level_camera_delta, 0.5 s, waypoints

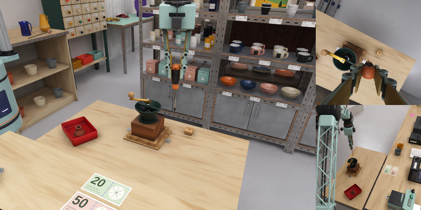R 75 307 815, 3 100 0, 99 -3 -12, 31. Base. Camera 1417, 1 49 87, 100 -2 0

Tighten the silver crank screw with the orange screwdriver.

R408406502500462503491 B500500500
